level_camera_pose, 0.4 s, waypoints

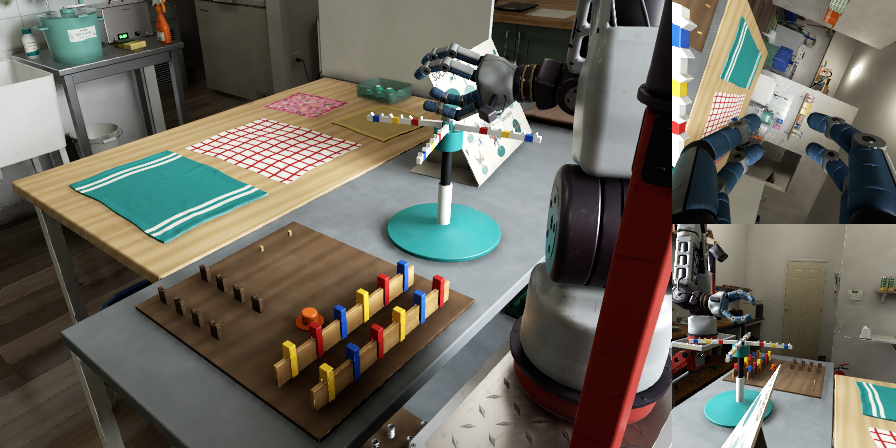R 153 291 1001, -86 11 50, -28 -91 -29, 48, tips 19 -32 147, 18 32 147, -18 32 147, -18 -32 147. Base. Camera 1499, -2 49 87, 100 4 0
R538573500414511550472409471048t500500500i500500500m500500500r500500500 B500500500

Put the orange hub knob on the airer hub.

R516575509435538566433431474048
